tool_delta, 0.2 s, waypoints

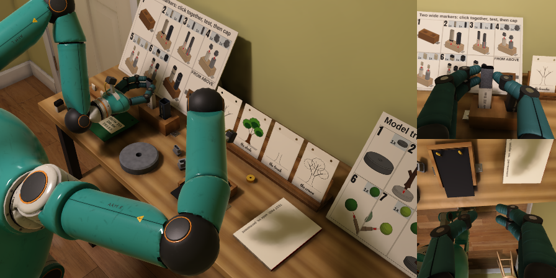R -2 822 723, 0 100 -1, 69 0 -73, 32, tips 0 -25 146, 12 24 147, -12 24 147. L -176 851 1145, 71 3 71, 71 0 -71, 20, tips 0 20 145, 12 -18 146, -12 -18 146. Base. Camera 980, 0 68 73, 100 -1 0

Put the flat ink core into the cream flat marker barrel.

R500500500500500500501t500500500i500500500m500500500 L500500500500500500501t500499499i500500500m500500500 B500500500
